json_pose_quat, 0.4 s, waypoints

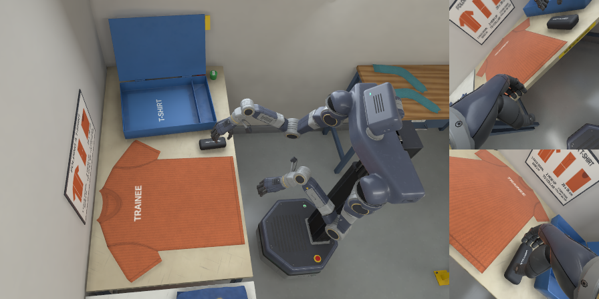R 553 -304 944, 0 0 -100, 97 24 0, 52, tips 15 14 124, 21 80 126, 4 80 125, -12 81 122, -28 83 109. L 350 -19 907, 0 0 -100, -98 19 0, 52, tips 15 -13 124, 21 -80 126, 4 -81 125, -12 -81 121, -27 -83 110. Base. Camera 799 702 2462, -14 -52 -84, -99 11 10
{"right": {"position": [0.553, -0.304, 0.944], "rotation": [0.000, -0.618, -0.786, 0.000], "gripper": 0.052, "thumb": [0.015, 0.014, 0.124], "index": [0.021, 0.080, 0.126], "middle": [0.004, 0.080, 0.125], "ring": [-0.012, 0.081, 0.122], "little": [-0.028, 0.083, 0.109]}, "left": {"position": [0.350, -0.019, 0.907], "rotation": [0.003, 0.636, -0.771, 0.000], "gripper": 0.052, "thumb": [0.015, -0.013, 0.124], "index": [0.021, -0.080, 0.126], "middle": [0.004, -0.081, 0.125], "ring": [-0.012, -0.081, 0.121], "little": [-0.027, -0.083, 0.110]}, "base": [0.000, 0.000, 0.000]}

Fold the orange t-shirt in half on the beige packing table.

{"right": {"position": [0.542, -0.276, 0.903], "rotation": [-0.001, -0.669, -0.743, -0.001], "gripper": 0.051, "thumb": [0.015, 0.013, 0.124], "middle": [0.004, 0.081, 0.125]}, "left": {"position": [0.456, 0.106, 0.887], "rotation": [-0.001, 0.681, -0.732, 0.002], "gripper": 0.053, "little": [-0.028, -0.084, 0.110]}}
